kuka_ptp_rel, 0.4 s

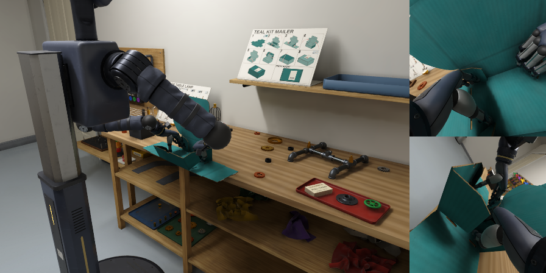R joints 37 40 -69 85 94 -31 -81, 507 -100 797, 35 17 -92, -2 99 17, 0, tips 18 45 121, 19 60 125, 5 53 122, -13 76 122, -27 77 109. L joints 15 24 -51 103 -8 -63 70, 491 66 811, 15 -19 -97, -98 -13 -13, 93, tips 16 7 125, 25 -100 126, 4 -101 125, -12 -102 122, -28 -101 104. Torso joints 775. Base. Camera -460 -1004 1381, 70 64 -33, 67 -74 -1

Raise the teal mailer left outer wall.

R: PTP_REL {A1 -0.05, A2 0.00, A3 0.08, A4 -0.10, A5 0.20, A6 -0.05, A7 -0.24}
L: PTP_REL {A1 1.37, A2 0.20, A3 -0.29, A4 2.48, A5 2.02, A6 -3.36, A7 -2.68}
L: GRIP(96.0)
L: SET_thumb({thumb_x -0.4, thumb_y 6.9, thumb_z -2.7})
L: SET_index({index_x -2.7, index_y -8.9, index_z -3.2})
L: SET_middle({middle_x -0.7, middle_y -5.6, middle_z 0.1})
L: SET_ring({ring_x 0.0, ring_y -5.0, ring_z 0.0})
L: SET_little({little_x 0.0, little_y -2.9, little_z -2.2})
SET_base({forward -0.1, left 0.0, turn_left 0.05})
